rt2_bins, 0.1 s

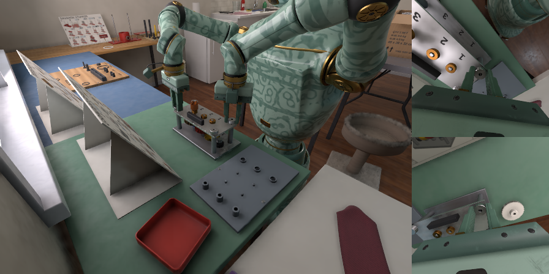R 524 -112 110, 1 0 -100, 5 -100 0, 25. L 412 66 108, 0 1 -100, -68 74 1, 25. Base. Camera 791 510 461, -43 -68 -59, -84 53 -1

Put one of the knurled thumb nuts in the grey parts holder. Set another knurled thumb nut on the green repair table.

0 128 128 128 129 129 136 211 128 128 128 127 128 138 211 128 128 128
